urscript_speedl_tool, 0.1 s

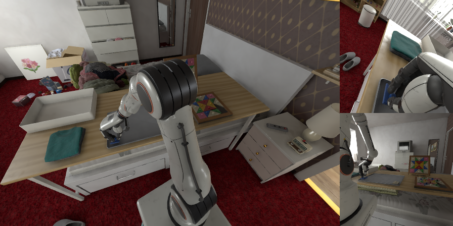R -331 674 441, -5 100 0, -100 -5 -7, 6, tips 21 53 176, 34 79 178, 9 80 178, -14 59 85, -30 58 77. Base. Camera 728, 0 72 69, 100 0 0

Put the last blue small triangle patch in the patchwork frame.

speedl(in_tool([-0.030, -0.083, -0.117, 0.00, -0.02, 0.18]), a=5)
rq_move(255)
set_thumb([0.000, 0.000, 0.000])
set_index([0.000, 0.000, 0.000])
set_middle([0.000, 0.000, 0.000])
set_ring([0.000, 0.000, 0.000])
set_little([0.000, 0.000, 0.000])
set_base([0.000, 0.000, 0.00])
